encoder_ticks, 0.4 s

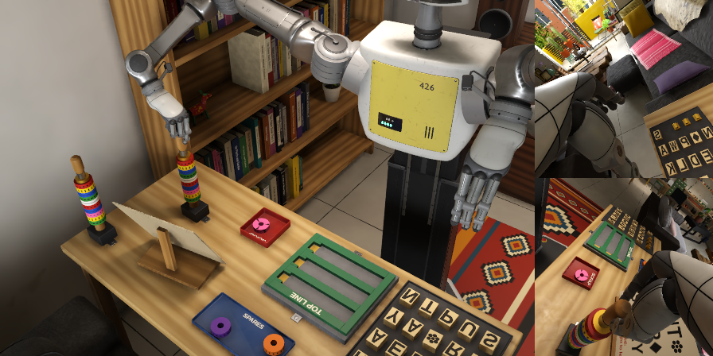R joints 78 118 -112 91 -31 73 65, 366 -594 1106, -1 0 -100, 21 98 -1, 13, tips 15 30 135, 16 70 135, 7 48 68, -11 47 60. L joints 76 79 -28 118 -94 102 -125, 500 246 1339, 0 0 -100, -100 0 0, 104, tips 9 10 133, 25 -112 135, 6 -113 135, -11 -113 131. Torso joints 812. Base. Camera 1267 375 1990, -62 -46 -63, -55 83 -7
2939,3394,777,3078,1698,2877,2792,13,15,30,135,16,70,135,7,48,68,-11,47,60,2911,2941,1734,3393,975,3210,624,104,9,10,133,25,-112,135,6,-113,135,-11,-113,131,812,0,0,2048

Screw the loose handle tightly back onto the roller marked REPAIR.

2884,3539,788,3272,1708,2475,3225,0,17,49,129,19,53,131,7,48,68,-11,46,60,2911,2941,1734,3392,974,3210,623,104,9,10,133,25,-112,135,6,-113,135,-11,-113,131,812,0,0,2048
